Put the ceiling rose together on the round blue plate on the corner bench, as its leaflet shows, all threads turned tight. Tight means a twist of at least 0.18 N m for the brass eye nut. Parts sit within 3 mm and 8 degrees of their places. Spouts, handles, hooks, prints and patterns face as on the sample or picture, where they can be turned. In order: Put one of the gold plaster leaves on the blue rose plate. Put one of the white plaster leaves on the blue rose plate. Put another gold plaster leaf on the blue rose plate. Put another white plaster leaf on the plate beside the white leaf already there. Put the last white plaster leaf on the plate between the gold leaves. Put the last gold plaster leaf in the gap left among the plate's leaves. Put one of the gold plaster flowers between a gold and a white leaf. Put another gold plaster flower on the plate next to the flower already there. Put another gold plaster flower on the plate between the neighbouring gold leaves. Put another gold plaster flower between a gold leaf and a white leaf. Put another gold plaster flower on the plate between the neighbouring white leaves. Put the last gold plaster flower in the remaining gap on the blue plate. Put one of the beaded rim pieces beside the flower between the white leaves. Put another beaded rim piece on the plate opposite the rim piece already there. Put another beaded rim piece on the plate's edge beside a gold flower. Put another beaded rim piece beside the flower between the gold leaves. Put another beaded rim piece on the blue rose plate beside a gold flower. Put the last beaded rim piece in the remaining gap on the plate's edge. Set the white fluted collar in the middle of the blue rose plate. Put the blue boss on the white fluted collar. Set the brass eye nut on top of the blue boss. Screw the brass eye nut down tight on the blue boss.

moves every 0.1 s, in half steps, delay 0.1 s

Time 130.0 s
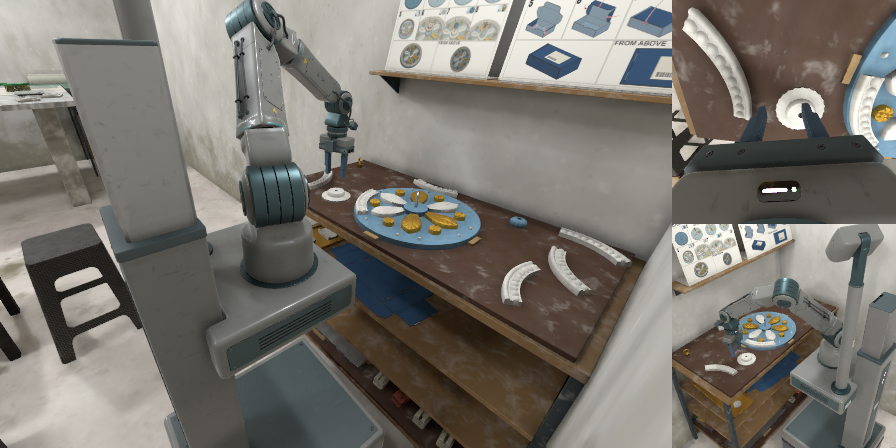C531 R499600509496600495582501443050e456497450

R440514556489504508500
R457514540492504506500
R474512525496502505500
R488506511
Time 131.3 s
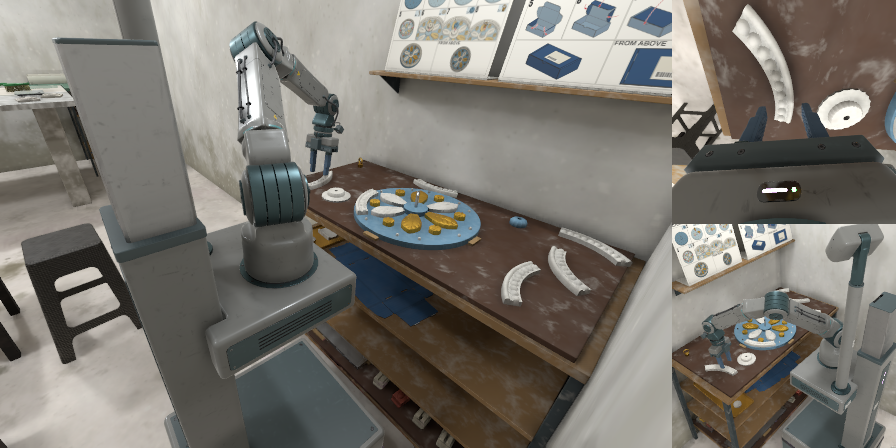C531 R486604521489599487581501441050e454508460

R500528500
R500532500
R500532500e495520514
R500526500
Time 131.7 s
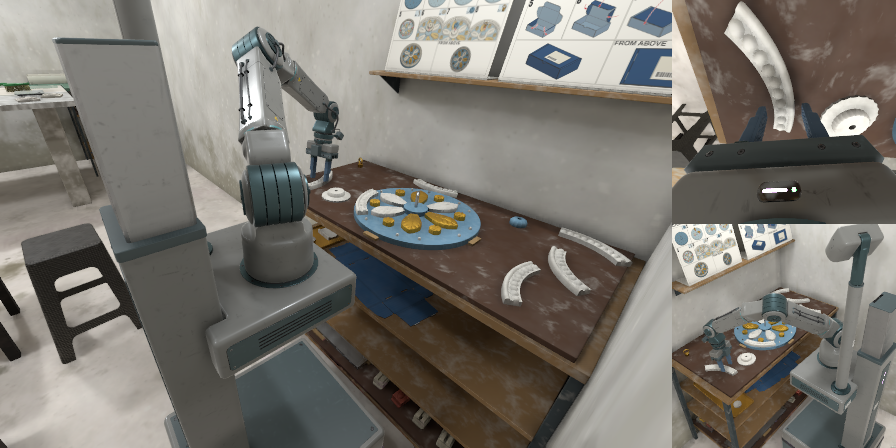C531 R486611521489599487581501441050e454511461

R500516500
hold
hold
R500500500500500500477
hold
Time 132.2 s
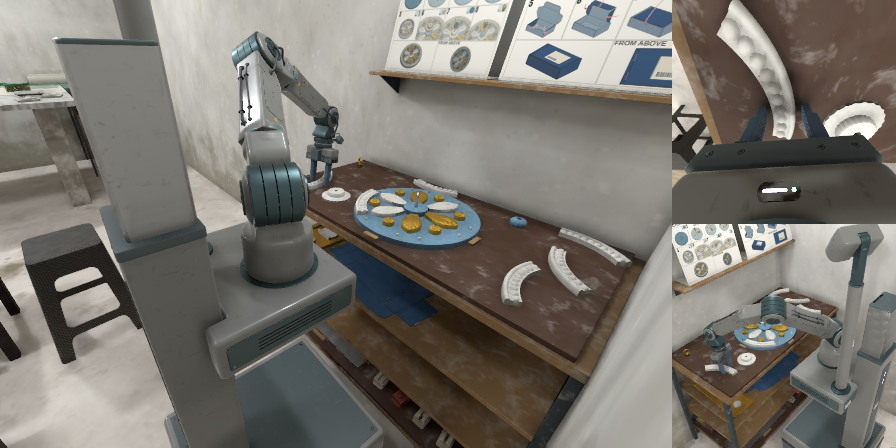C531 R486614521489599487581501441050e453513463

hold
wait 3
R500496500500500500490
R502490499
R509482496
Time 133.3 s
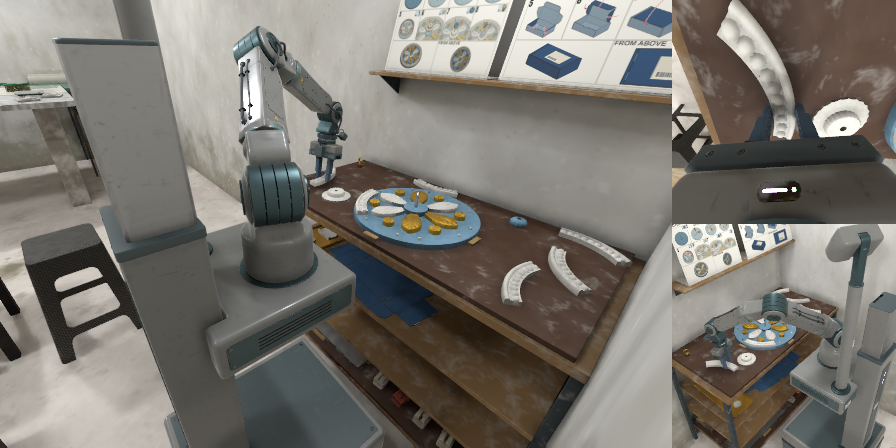C531 R491609518489599487581501441033e456510461

R593480454e544484494
R596482452500498500500e542486493
R595482450e545486493
R598482451500498500500e548488494
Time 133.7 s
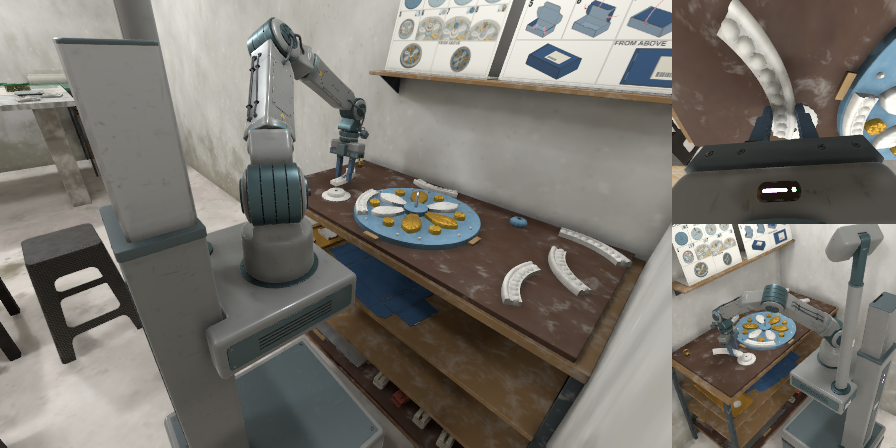C531 R511605509489598487582501442033e465506459

R598482451500496500500e551492494
R596482452e552494493
R596482452499498498500e552496493
R596482452500498497500e554498494
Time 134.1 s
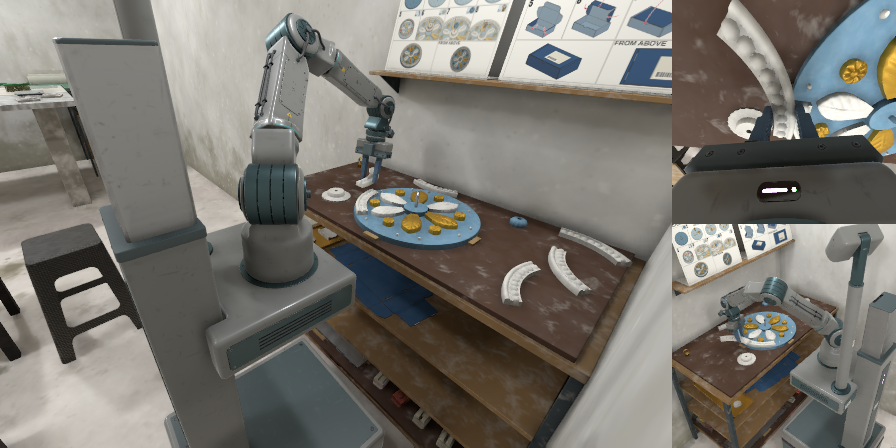C531 R532601498489599487583502444033e476504458

R596482452502498499500e555502493
R596480452500498500500e558506494
R595482450500498500500e560508492
R594484449
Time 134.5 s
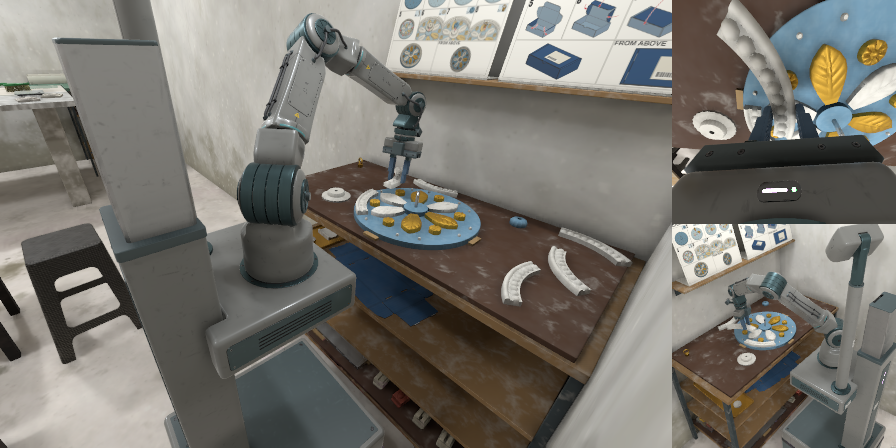C531 R553597488490599487584501445033e488504457

R590488444499498498500
R582494435499496498500
R571500425
R563506414502498499500e543500480
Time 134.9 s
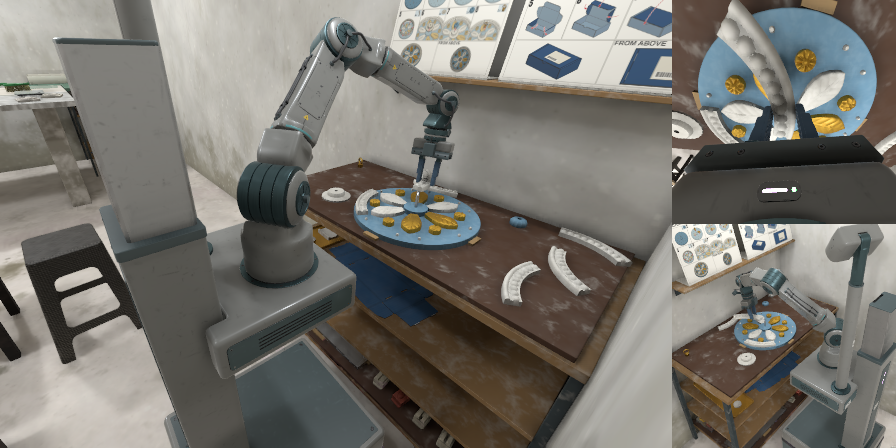C531 R572595475491599486585501447033e501506454

R558512411e541502481
R555516410500498500500e544504479
R556518412e547508476
R553522422500498500500e547514479
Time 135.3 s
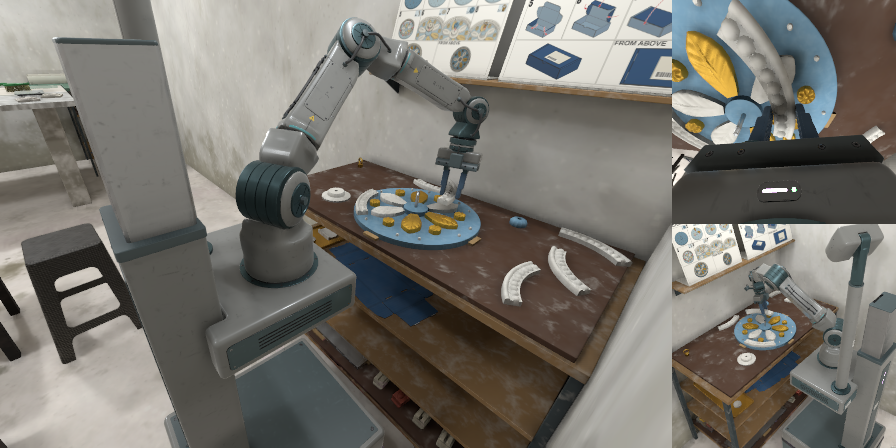C531 R586597457491599487585501448033e511506449

R548526438
R538524461499498498500
R526518478
R510508490
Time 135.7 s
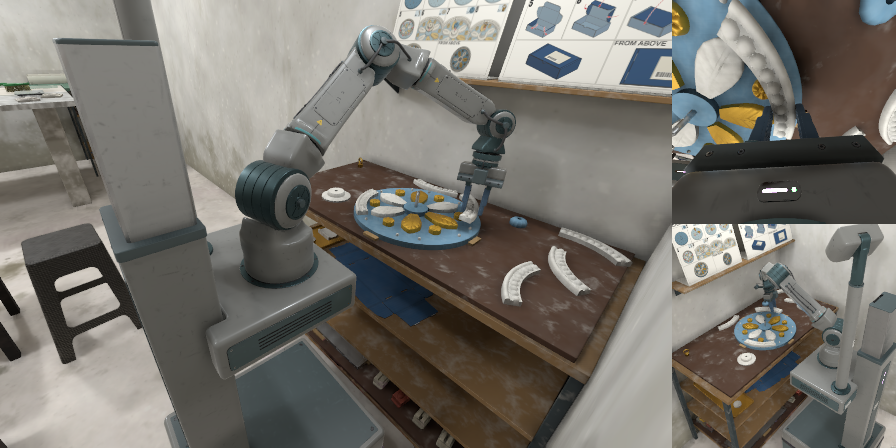C531 R596603443491599487586501449033e521510445

hold
hold
hold
R500500500
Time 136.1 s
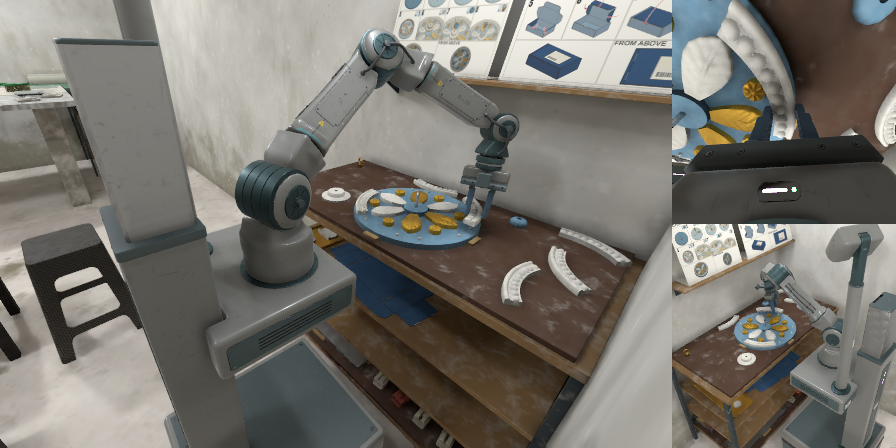C531 R598604442492599487586500449033e522511445

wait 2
R500502500
R500506500
R500514500
R500520500
R500522500
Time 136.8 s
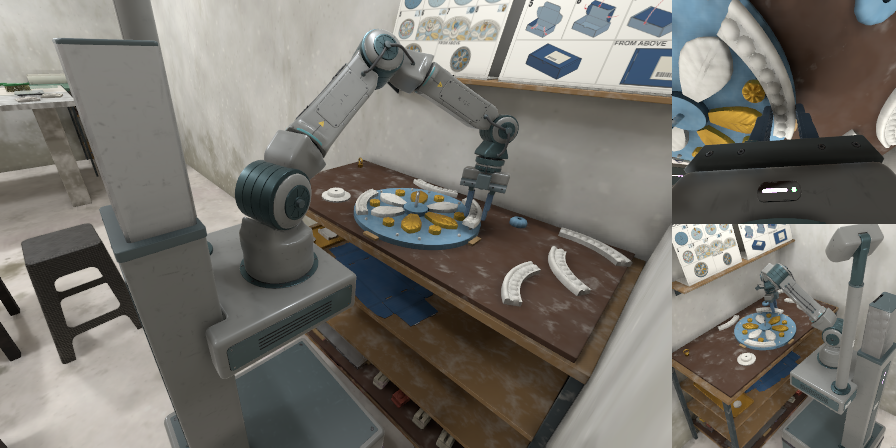C531 R598605442492599486586500449033e522511445

R500520500
R500514500
R500510500
hold
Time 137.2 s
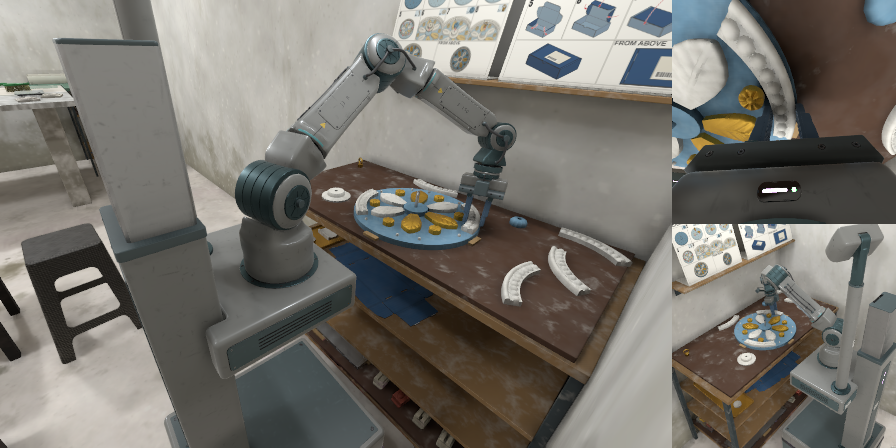C531 R598610442492599487586500449033e524513446

hold
R500504500500500500510
R500504500500500500508
hold
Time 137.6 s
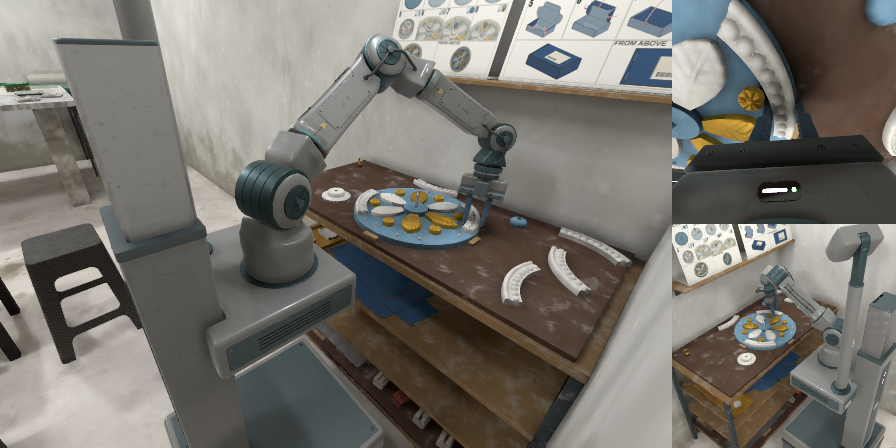C531 R598610442491599487586501449042e524513446

hold
hold
hold
R499494498
R500490497
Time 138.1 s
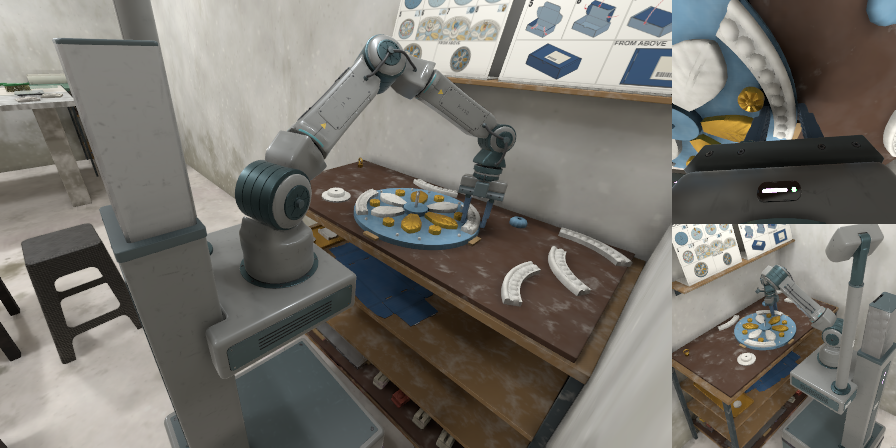C531 R598610442491599487586501449041e524514446

R504482495
R507474490498498501500
R515468473497492502500
R526466455494488502500e515498486
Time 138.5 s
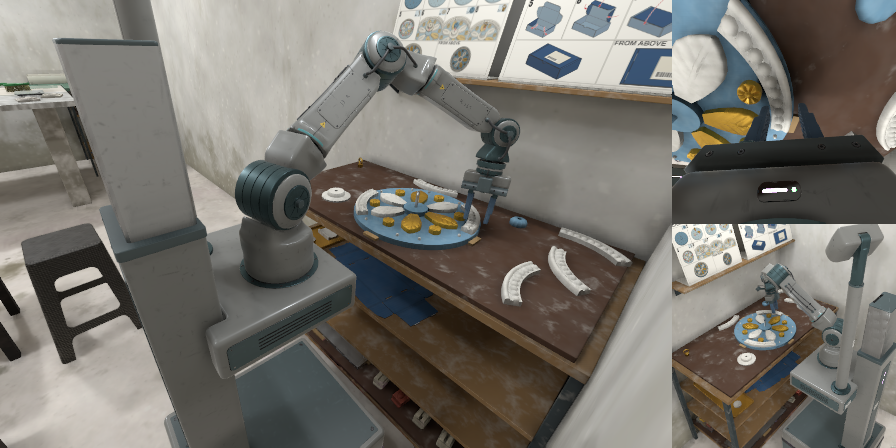C531 R599606440491599486587501450041e524512445

R540470434492482503500e527506482
R548476421489478506509
R555486410486476505500
R555494408486476505500
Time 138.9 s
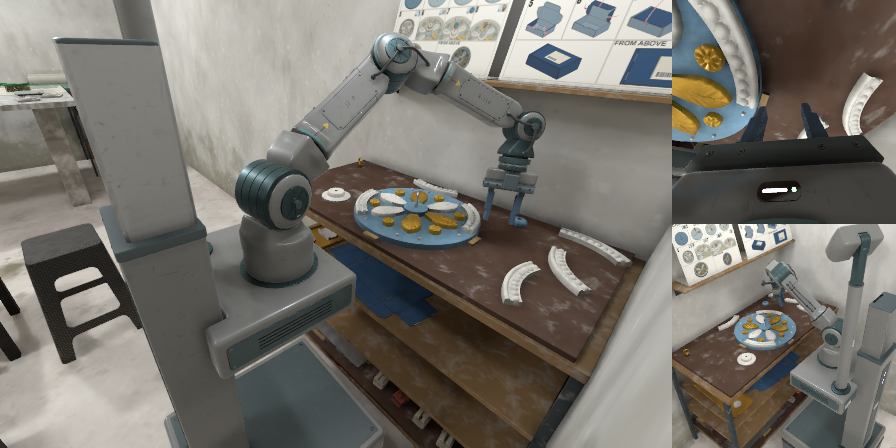C531 R608600425491597478593500463050e529513440

R555498408488476504500
R557502406487476502500e543528470
R557506406486476501500e541532474
R555510410486476501500e540530470
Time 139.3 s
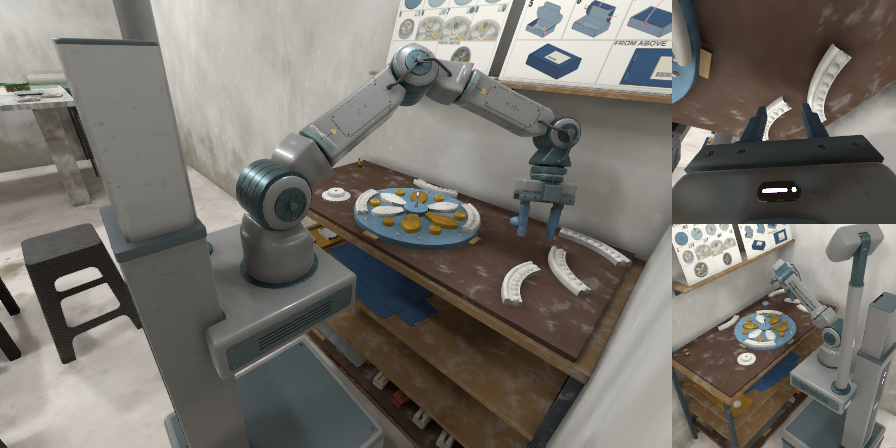C531 R620600405493594467598500481050e539518433

R548510418488480501500e534526469
R539512433490482500500e529524475
R528512454492486499500e519518485
R518510471494492499500e511512492
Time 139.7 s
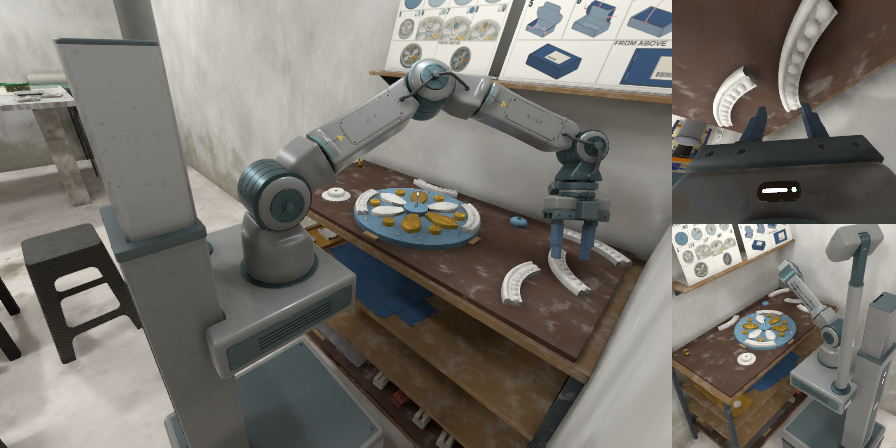C531 R630602388498591459600500495050e547524427

R510506487e506508495
hold
R498500501
hold
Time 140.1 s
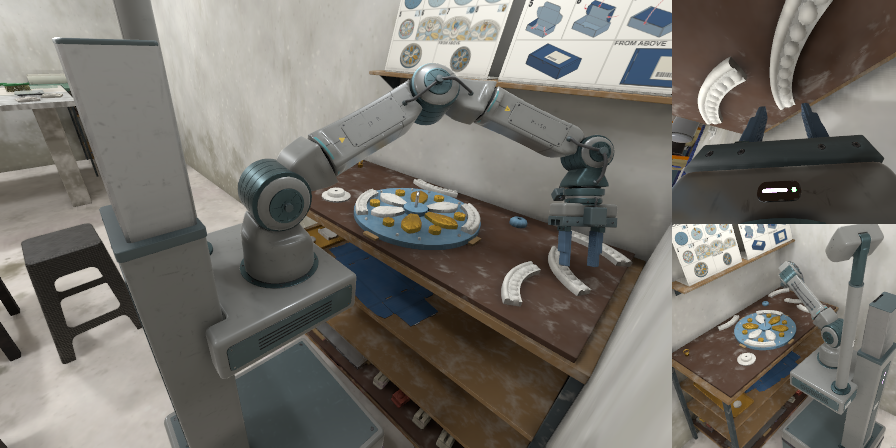C531 R632603386499590457600499497050e549526425

hold
hold
R500504500
R500512500
R500522500
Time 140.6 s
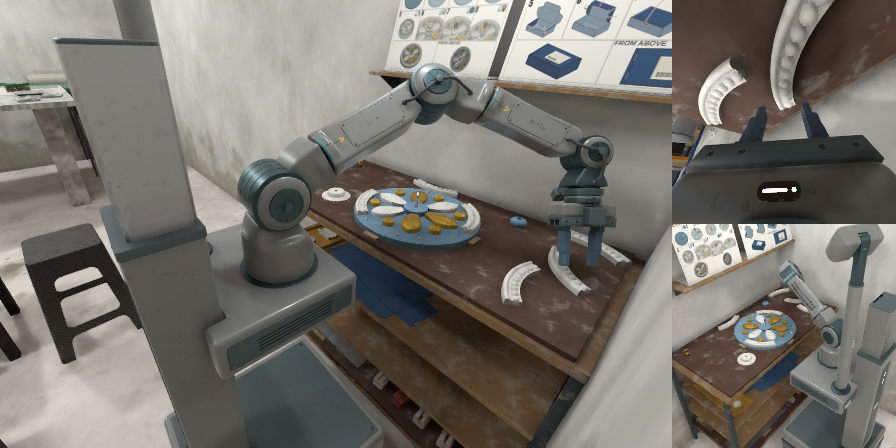C531 R632604386499590457600499497050e549526425

R498530501
R498534501
R500532500
R499524498
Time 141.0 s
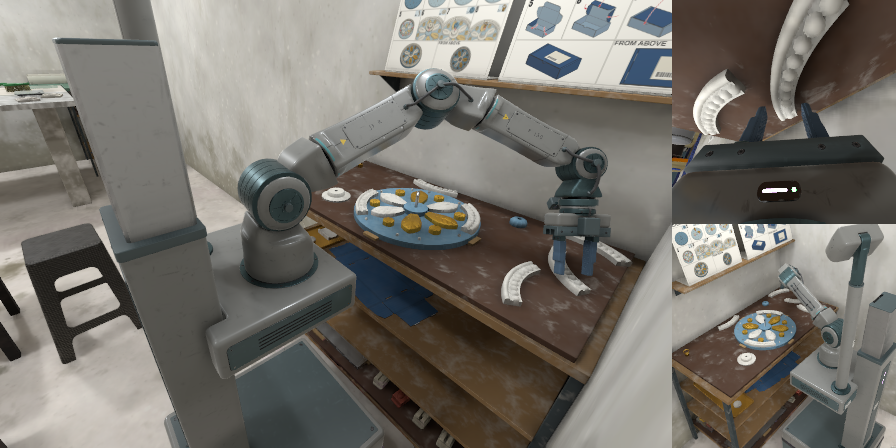C531 R631610386499590457600499497050e550528426

R500516500
hold
hold
R500500500500498500477
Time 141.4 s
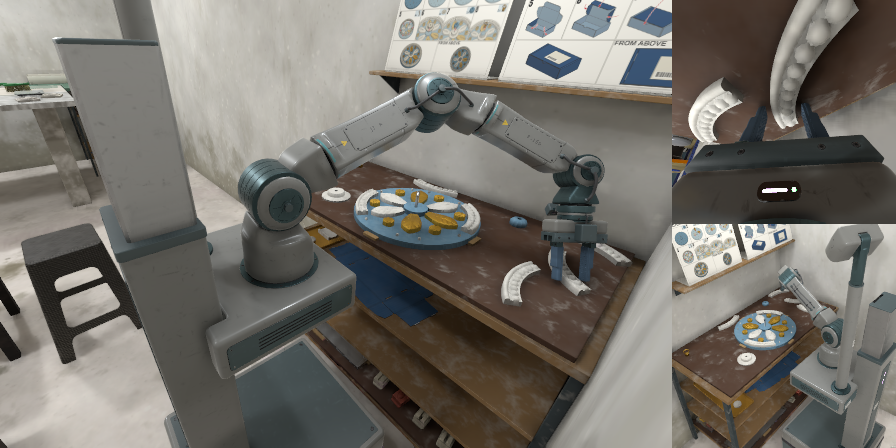C531 R631613386499590457600499497050e551530426

hold
hold
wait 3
R500496500502500499490
R498490501502502499500
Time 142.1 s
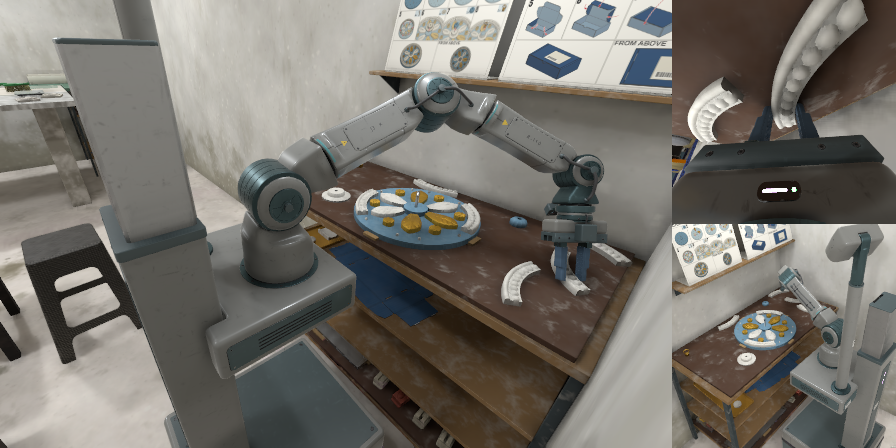C531 R631613386500590457600499498033e551530426

R495484506500504500500
R492480513500508500500
R486480528500516500500
R479482541500524500500
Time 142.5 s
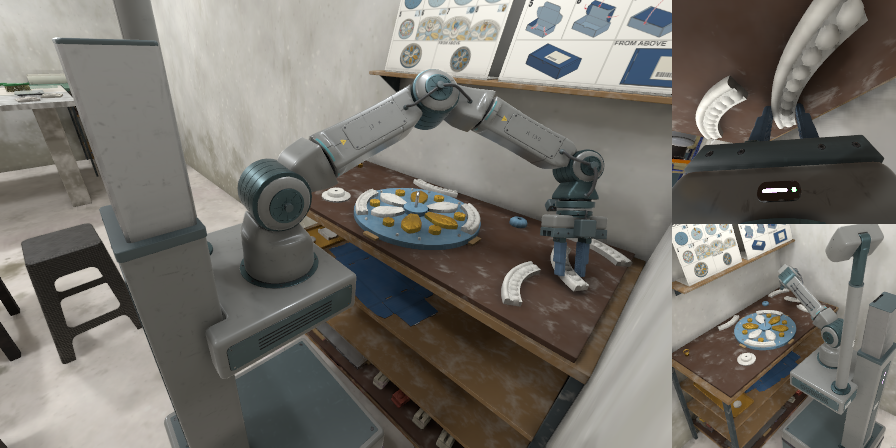C531 R631611387499591458600499495033e550528426

R471486555500532500500e489510528
R466490564500536500500
R465492567500538503500
R465492567501538502500
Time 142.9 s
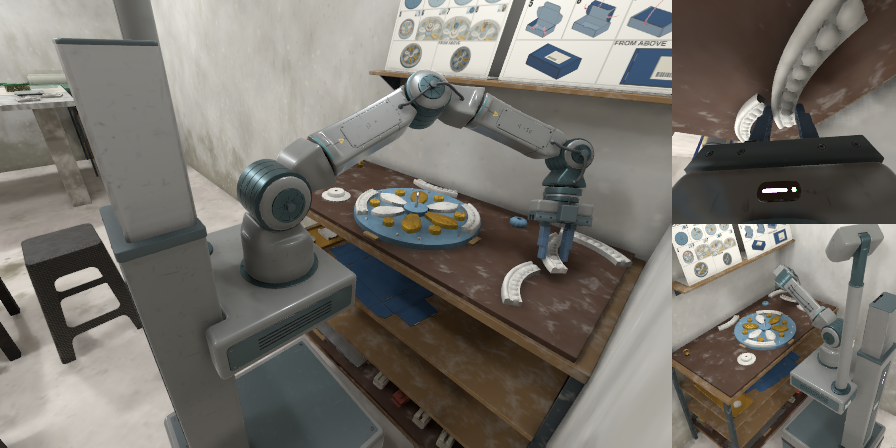C531 R625607399489591459596499473033e547530432

R465492567500538500500
R464490568500538500500
R465492567501538502500
R465492567501538502500
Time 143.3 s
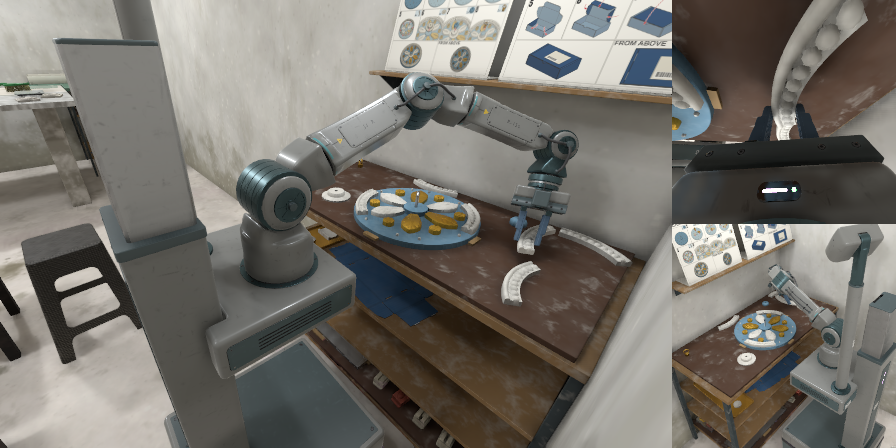C531 R617605413478590464585500447033e545531436

R465492567500538500500e490506520
R465490567500538500500e487504520
R465490567500538500500e488500517
R465490567501538502500e487498515
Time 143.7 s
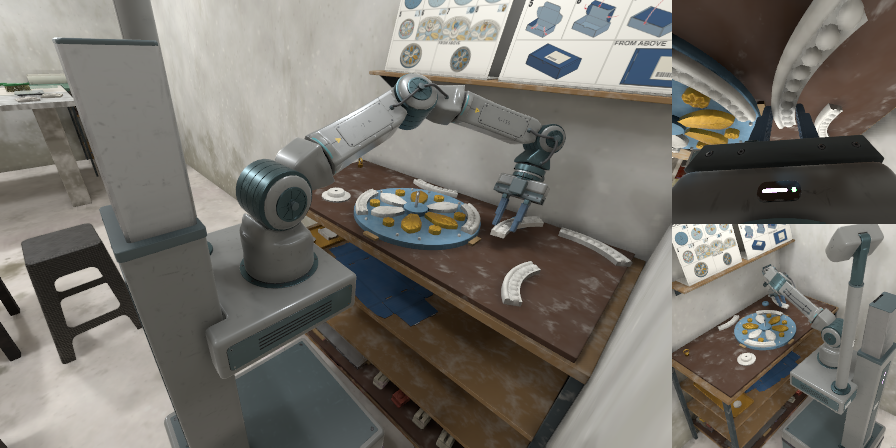C531 R609604428468590472566500425033e543532440

R465492567501538502500
R466492564500538500500
R465490567502538499500
R465490567502538499500
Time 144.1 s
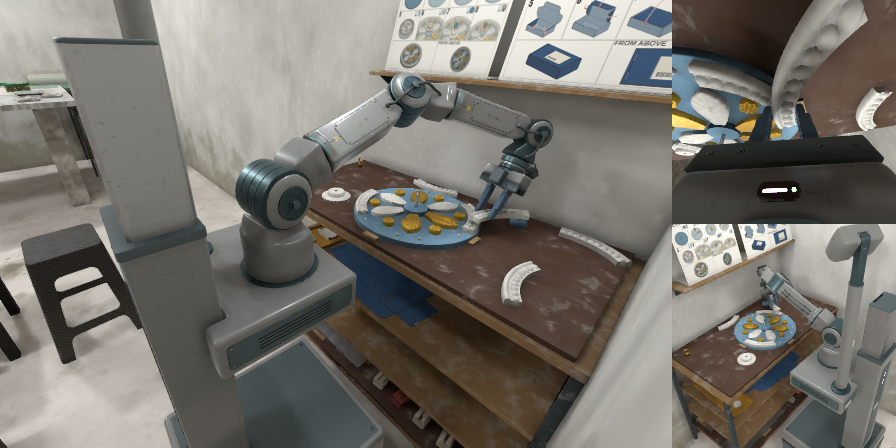C531 R602602442460590482542501409033e539531444

R465492567500538500500
R465492567501538502500
R468492567501538502500e476494518
R471492567500538500500e476496521
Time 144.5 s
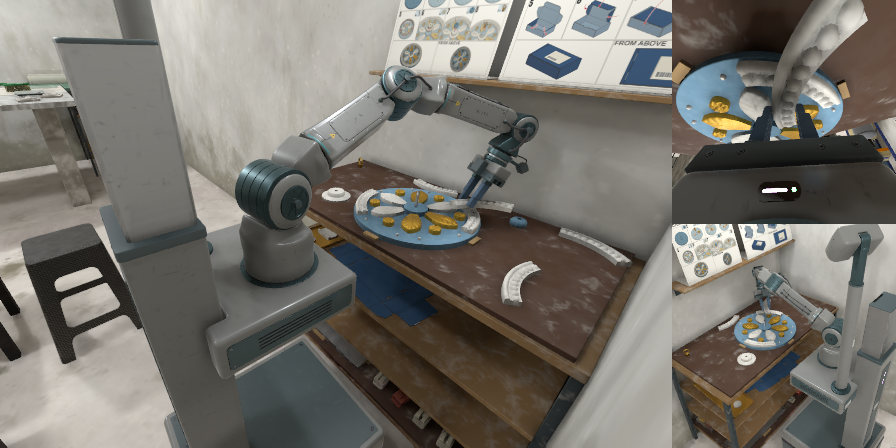C531 R594600457457590494515501401033e535528447

R478496570500538500500
R482498572500538500500
R490502573500538500500
R493504576502538499500
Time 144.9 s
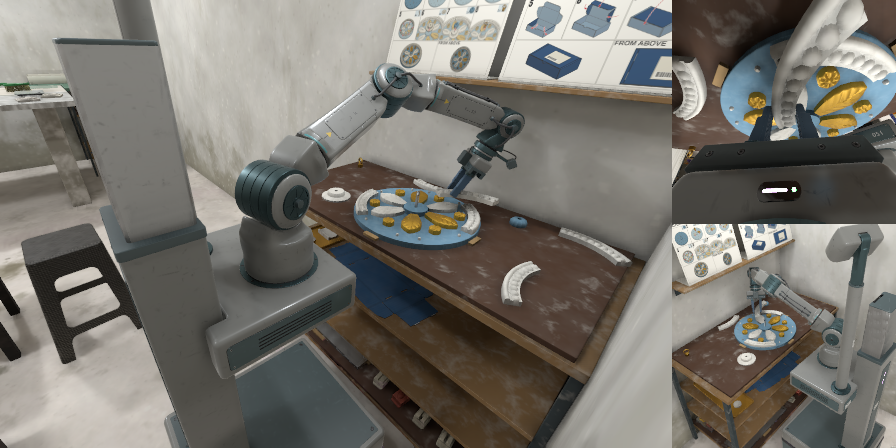C531 R589599472456590507486501401033e530527451

R491508574502538499500
R489510571500538500500
R487512562500534500500
R487512552502528499500e479502519
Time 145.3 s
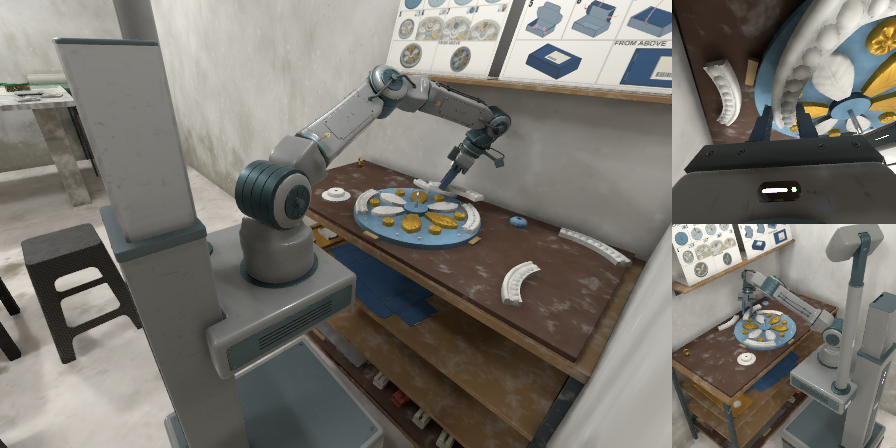C531 R587600488460590519459500409033e528529454

R489510536502522499500e483504518
R493508520500514500500
R498504507
hold
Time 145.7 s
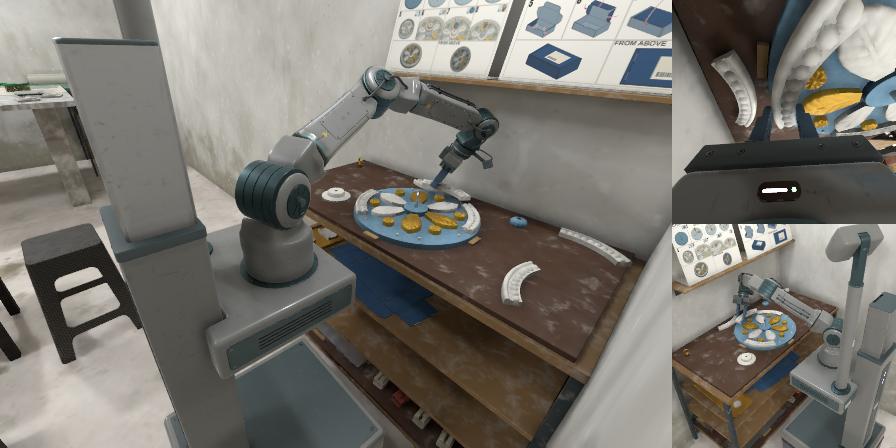C531 R584603497463589526444501417033e524529457

R498498501
hold
hold
hold
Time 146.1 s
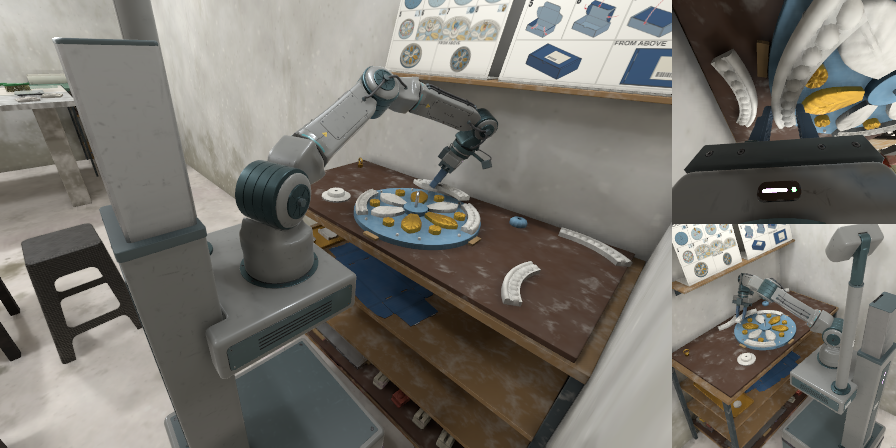C531 R584603497463589526444501417033e524529457

R499504498
R499508498500498500500
R499514498500496500500
R500518497500494500500
R500520497500494500500
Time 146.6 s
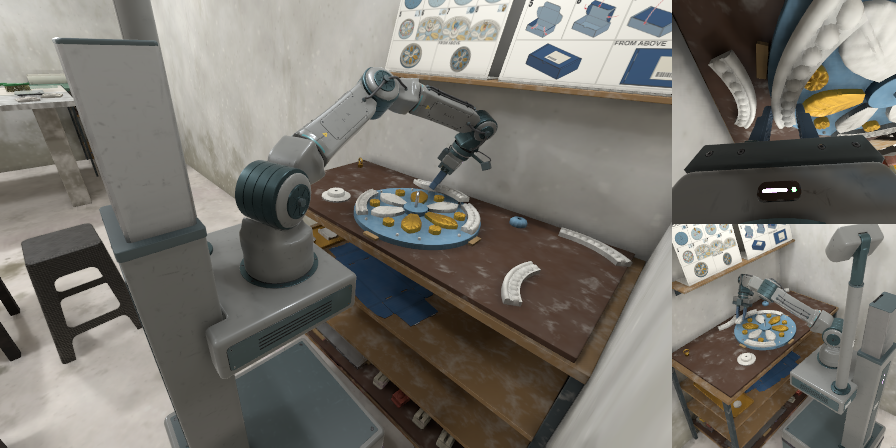C531 R584604497463589525445501416033e524530457

R500520500500494500500
R500516500500496500500
R500510500500496500500
R500506500
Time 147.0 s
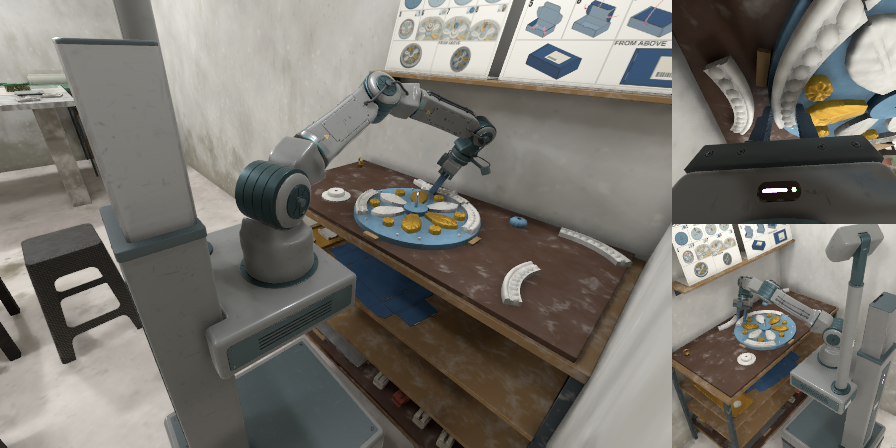C531 R584608497462590523449501414033e525532457

R500504500500500500500
hold
hold
R500504500500500500510
R500504500500500500508
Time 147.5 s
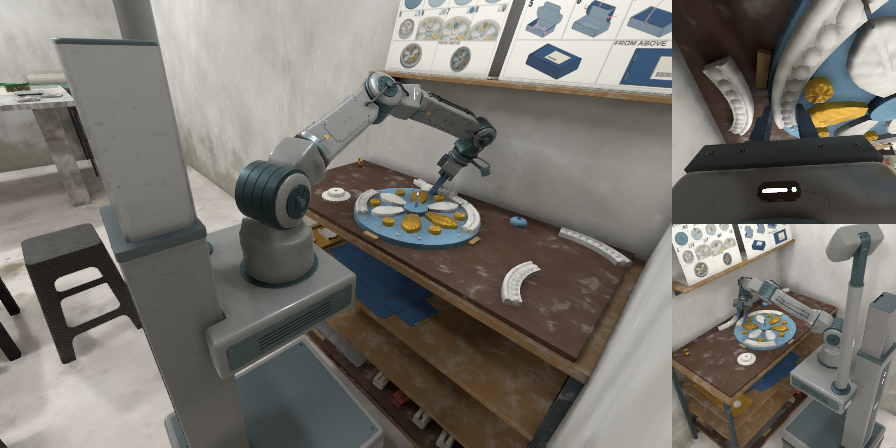C531 R584609497462589524449501414033e526533457

hold
hold
hold
hold
R500496500
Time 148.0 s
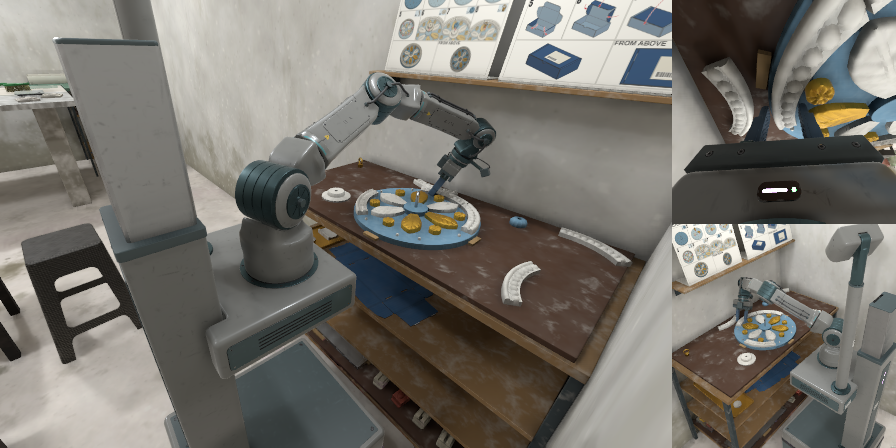C531 R584609497462589524449501414041e526533457

R500490500
R498482501500502500500
R499476506500504500500
R499470516500510500500
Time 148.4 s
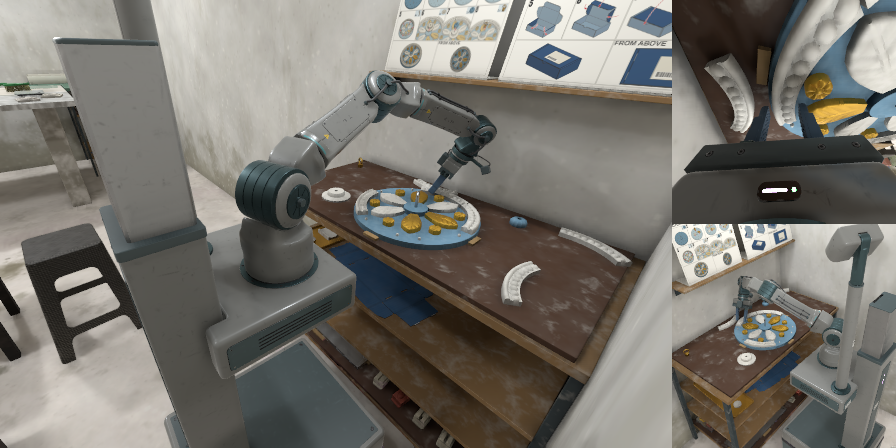C531 R584607497462589524449501414041e525532457

R501470527500516500500
R500474543500524500500
R500482556500530500509
R500492563500534500500
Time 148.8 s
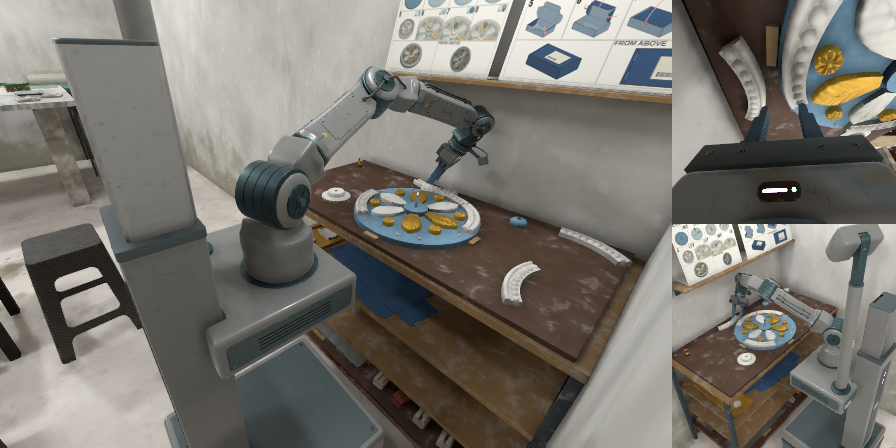C531 R584601504466589529437501422041e524529457

R501502564500536500500e486514518
R501508557500532500500e486516518
R501512547500526500500e490514513
R503508530500520500500e492510509
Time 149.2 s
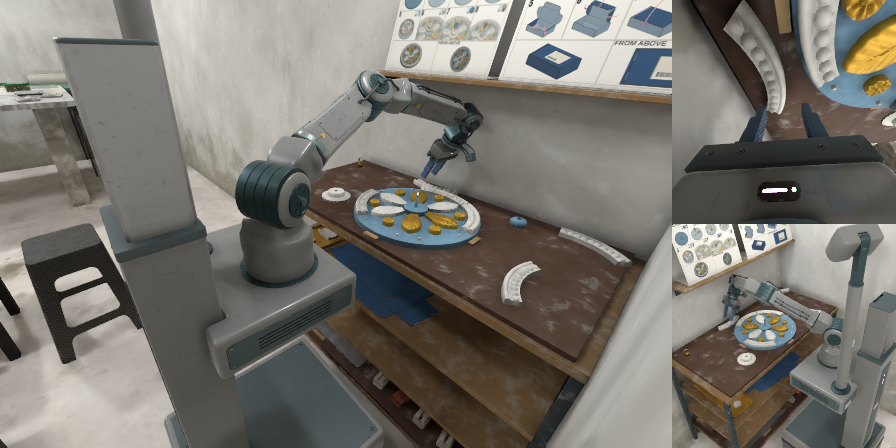C531 R584601517473589536420500440050e521532460

R501508517502512499500
R499504508
hold
hold
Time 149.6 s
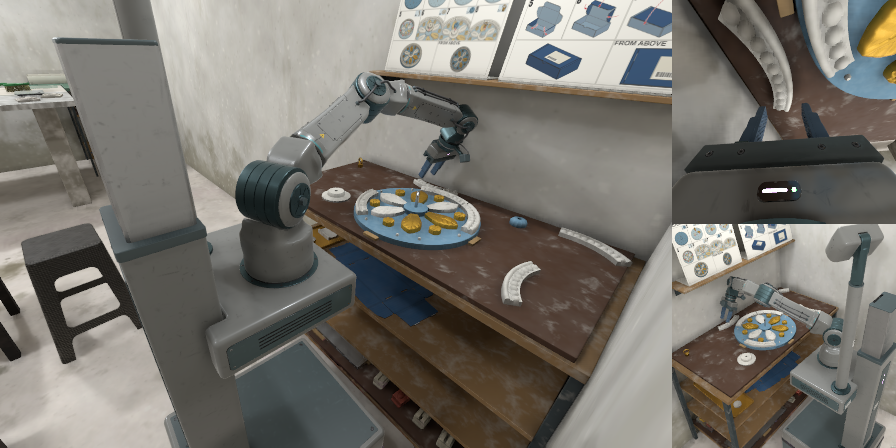C531 R584602521476589538416501446050e520533462

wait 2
R500506500
R500512500
R502522499
R502530499
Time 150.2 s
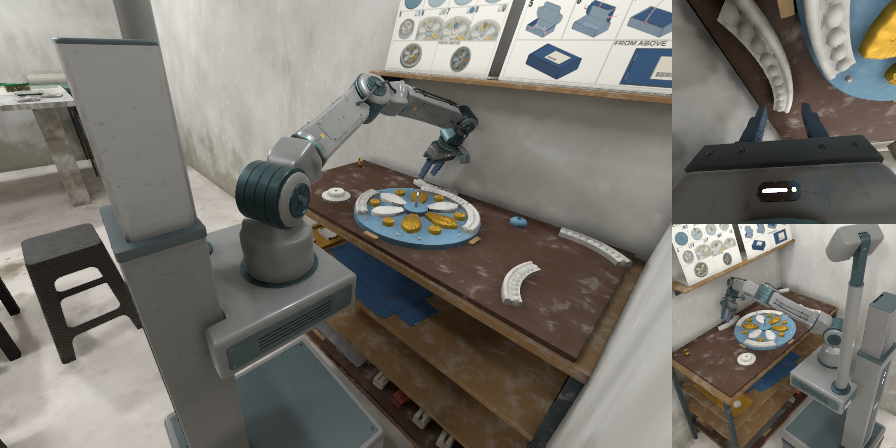C531 R584604521476589538416501446050e520534462

R502534499
R500532500498500501500
R500524500
R500516500
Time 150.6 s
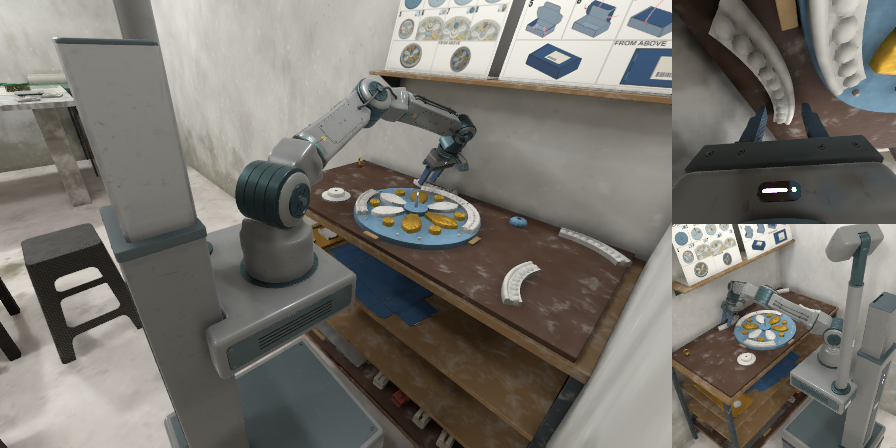C531 R584610520476589538416500446050e521537463

R500506500
hold
R500500500500500500477
hold
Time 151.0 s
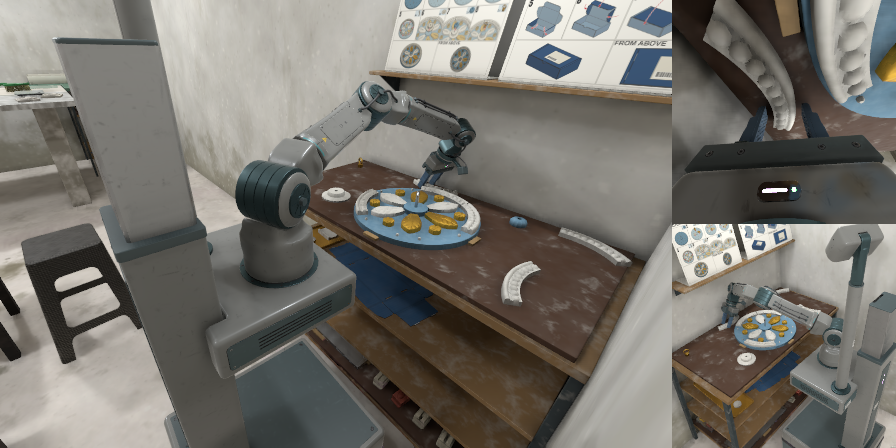C531 R584613521476589538416500446050e521538463

hold
hold
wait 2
R500494500500500500490
R500488500
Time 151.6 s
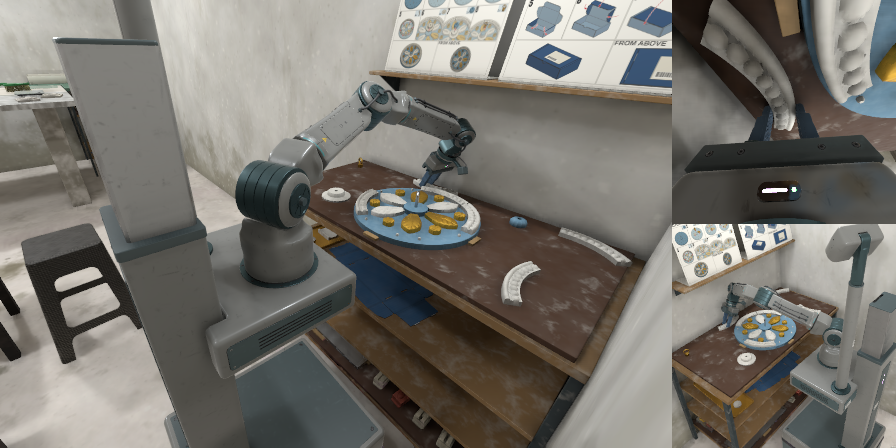C531 R584613520476589538416500446033e521538463

R500480497
R497472492502498499500
R489464478500494500500
R478462461500488500500e478460497
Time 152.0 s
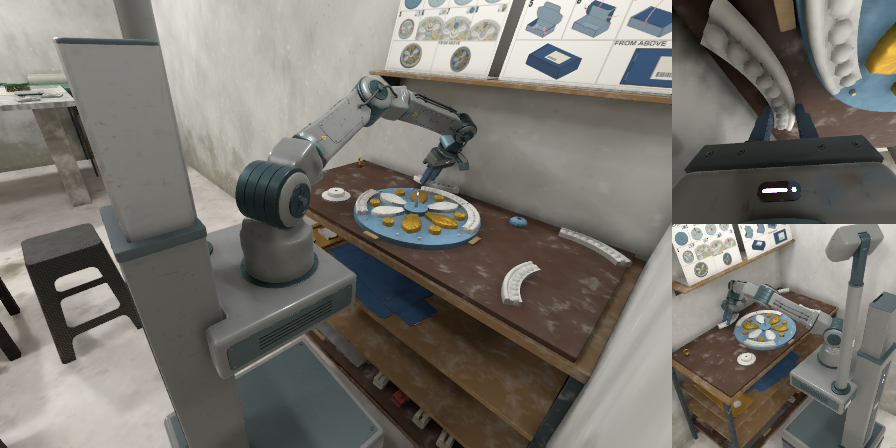C531 R584608519476589538416500445033e521535462

R467464437500482500500e469450496
R461466419500476500500
R455466411498472501500
R454468407498472501500
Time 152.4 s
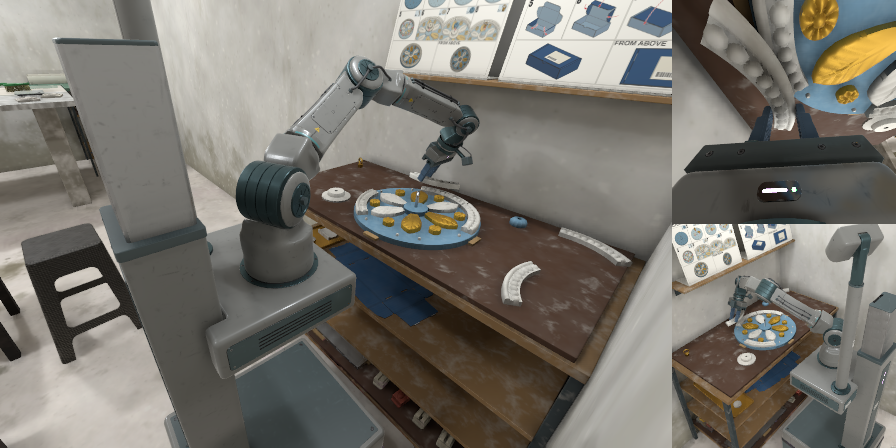C531 R576600505471589535425501434033e514524460

R452468404498472501500
R452468404497472500500e467446477
R451468406497470500500e466450475
R453468405498470501500e470450470
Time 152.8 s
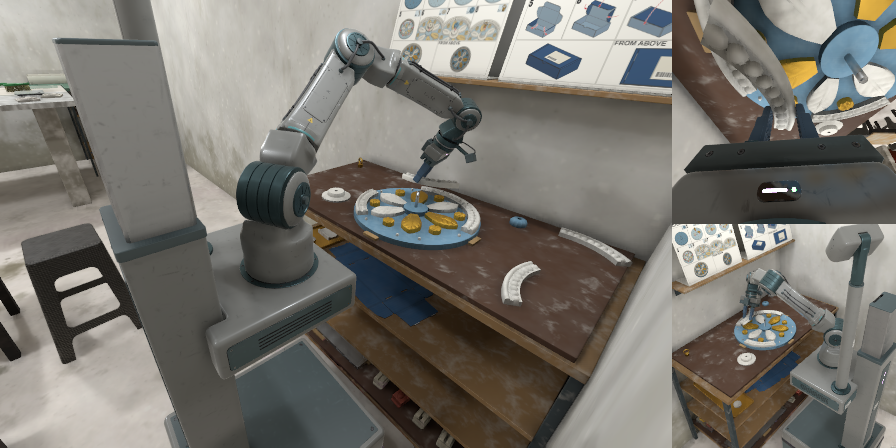C531 R566594485465589527440501420033e507511455

R459472403498472501500
R466480403498472501500
R479494403498470501500
R496506400497470500500
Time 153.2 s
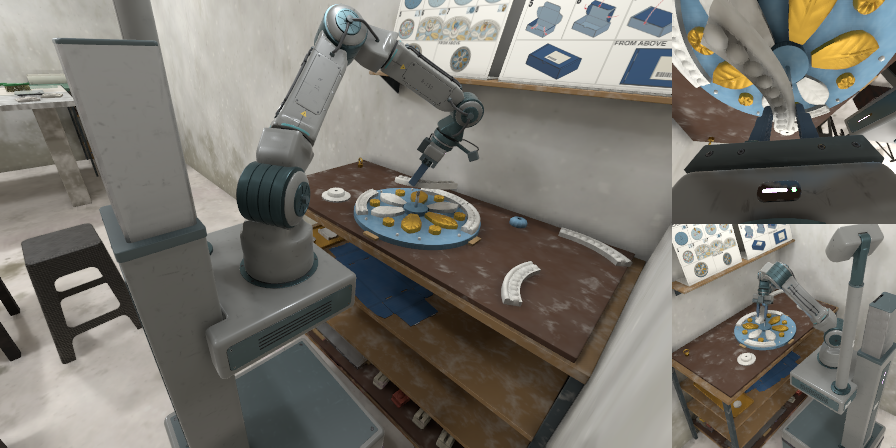C531 R558589464460589519458501409033e502500448

R510520397497472500500e525500486
R517528397500472500500e536508491
R520534397500472500500e542512489
R516536399499472498500e540512487
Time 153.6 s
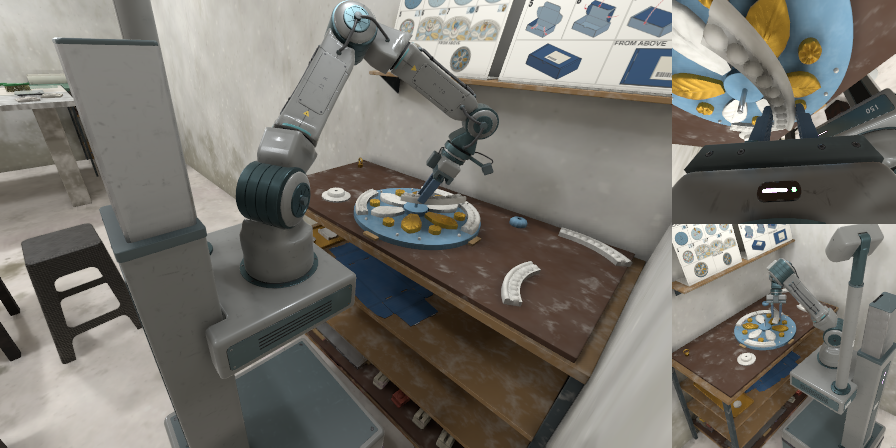C531 R560594442457590510479501402033e507499444

R509536410499474498500e534512489
R503534425497478500500
R498528448497484500500
R496520468500490500500
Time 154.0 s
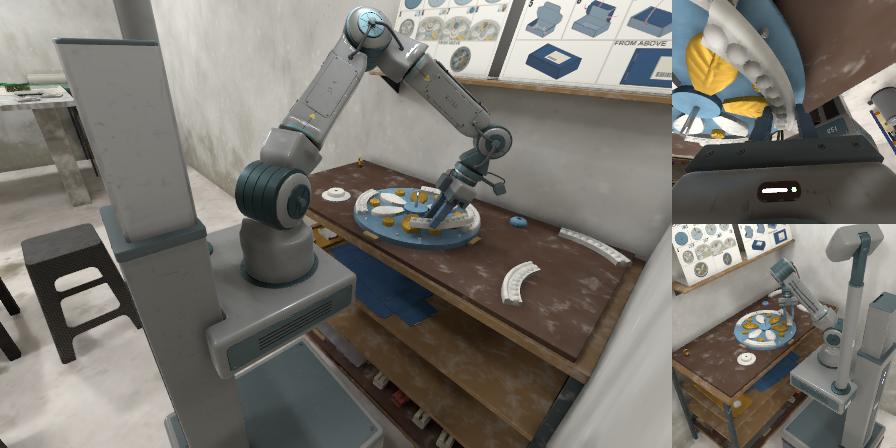C531 R562602424456590502496500400033e515502441

R496510485
R501502494500498500500
hold
hold
